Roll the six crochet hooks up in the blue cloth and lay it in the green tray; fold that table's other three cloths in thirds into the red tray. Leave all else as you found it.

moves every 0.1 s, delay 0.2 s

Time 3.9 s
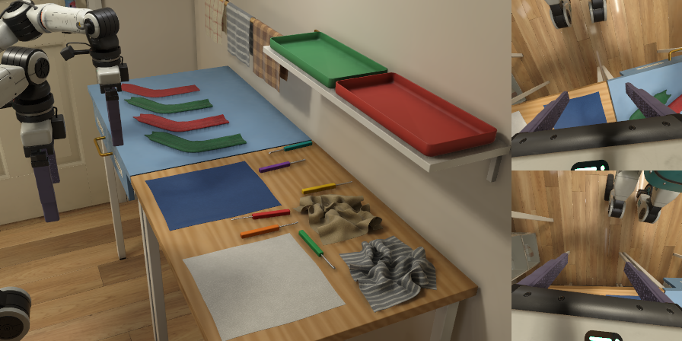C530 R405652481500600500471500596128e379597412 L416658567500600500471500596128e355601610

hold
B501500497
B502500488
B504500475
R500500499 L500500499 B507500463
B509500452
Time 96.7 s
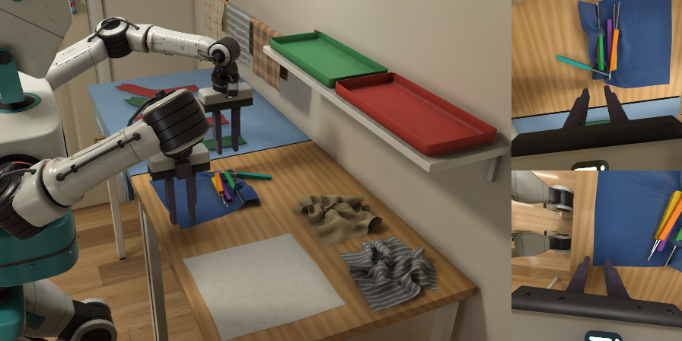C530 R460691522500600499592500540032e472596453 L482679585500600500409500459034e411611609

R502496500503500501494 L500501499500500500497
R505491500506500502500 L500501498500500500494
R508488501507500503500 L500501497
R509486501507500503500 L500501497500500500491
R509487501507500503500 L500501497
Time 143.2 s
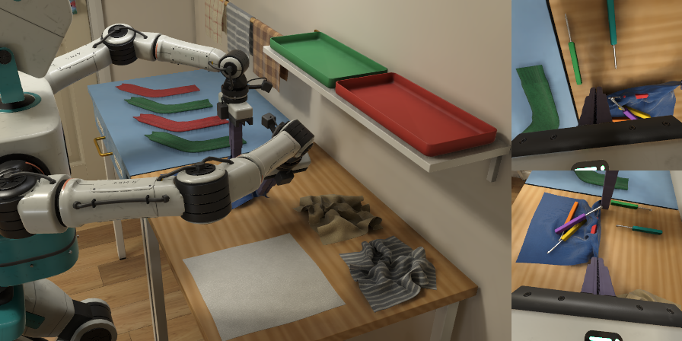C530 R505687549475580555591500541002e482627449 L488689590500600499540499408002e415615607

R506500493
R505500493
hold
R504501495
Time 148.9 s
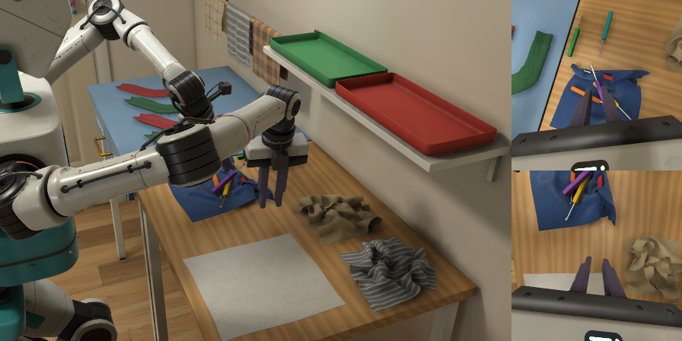C530 R510680522493599516597503524025e477607446 L482681565526590536576504435022e415594591

L500511497502492496500
L500510498502492496500
L500508498502493496500
L501504499502496498500
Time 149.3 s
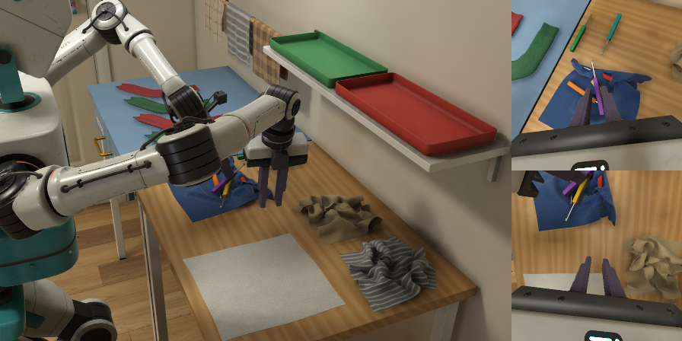C530 R510679522493599516597503524025e477607446 L482685564526587542584501446022e418595586

L500501500
hold
hold
L501501501
L501503502
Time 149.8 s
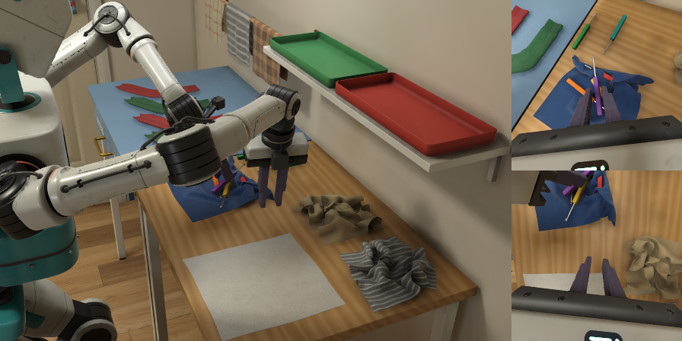C530 R510679522493599516597503524025e477607446 L482686564526586545586501449022e419596584

L501505502499499500500
L501506502
L501505502
L501504502
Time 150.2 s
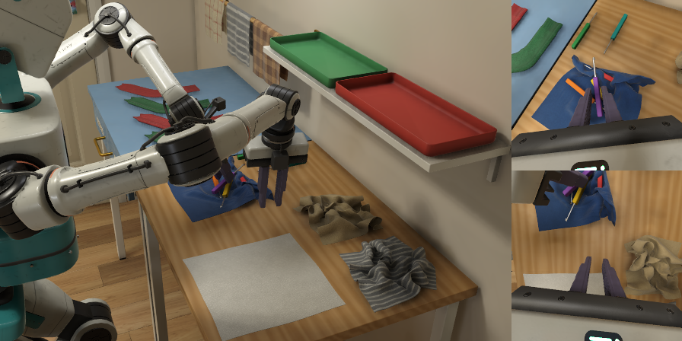C530 R510679522493599516597503524025e477607446 L482688565526586544586500449022e420597584

L501502501500500499500
hold
hold
L500500500500500500494
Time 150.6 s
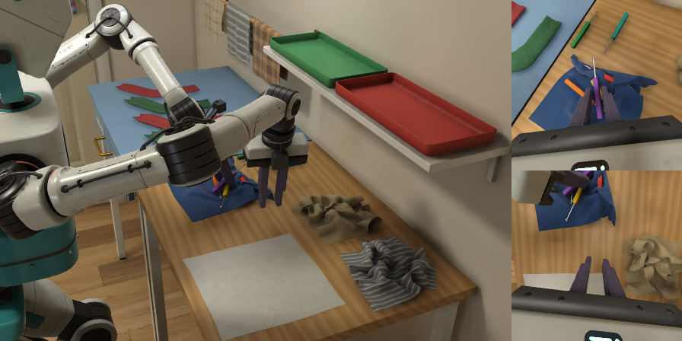C530 R510679522493599516597503524025e477607446 L483689565526586544586499450022e420597585

hold
hold
hold
L500500500500500500494
hold
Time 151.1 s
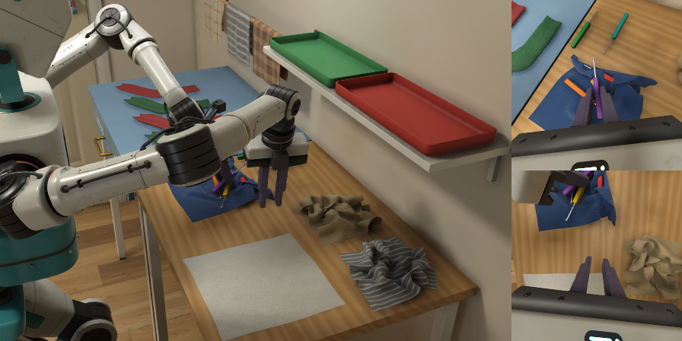C530 R510679522493599516597503524025e477607446 L483689565526586544586499450016e420597585

L500500500500500500496
hold
L500500500500500500496
hold
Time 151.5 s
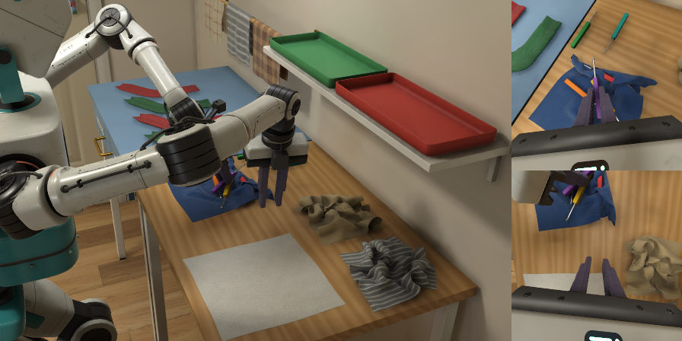C530 R510679522493599516597503524025e477607446 L483689565526586544586499450012e420597585

hold
hold
hold
L500495501
